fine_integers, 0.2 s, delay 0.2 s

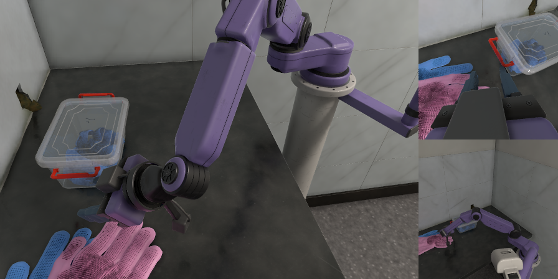R 637 62 62, 43 -67 -60, -70 -67 25, 50. Camera 680 451 495, -44 -62 -65, -83 56 2
63655,6159,6211,22648,-8141,9498,5002

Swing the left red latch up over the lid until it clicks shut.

64455,5541,7841,22638,-8138,9528,5002
